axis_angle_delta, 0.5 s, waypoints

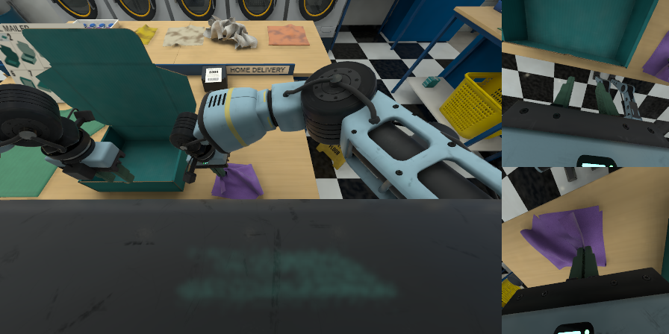R 399 102 56, 0 -21 -98, 9 97 -21, 2. L 325 341 170, 0 1 -100, -2 -100 -1, 41. Base. Head 0 60. Camera 132 0 560, 50 0 -87, 0 -100 0

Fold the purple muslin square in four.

right position: 0.1 0.7 -3.1; rotation: 0.99 0.03 0.10 3.4; gripper: 0.1
left position: 0.0 0.0 0.0
base: 0.0 0.0 0.0
